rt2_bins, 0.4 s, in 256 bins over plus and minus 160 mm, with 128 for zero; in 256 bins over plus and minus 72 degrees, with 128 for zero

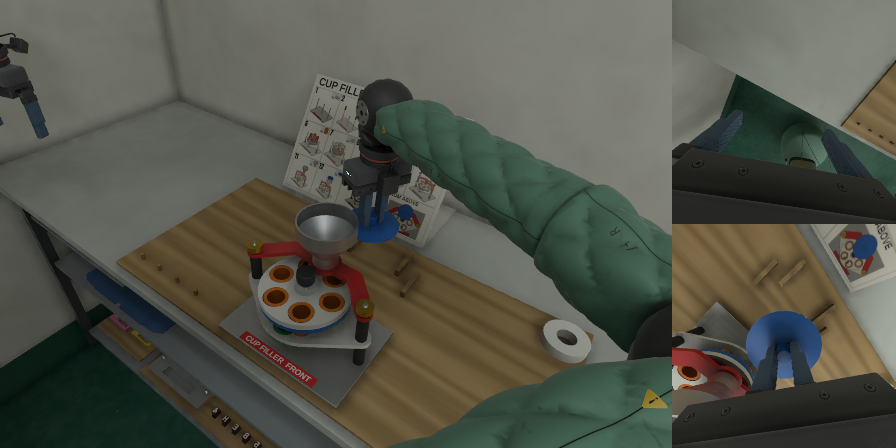R 781 -324 173, 0 1 -100, 72 -69 0, 19. L 713 404 238, 0 0 -100, 0 -100 0, 110. Base. Camera 167 -450 647, 75 24 -62, 33 -94 4

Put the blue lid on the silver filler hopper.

0 107 136 210 128 128 128 225 128 128 128 128 128 128 0 128 128 128
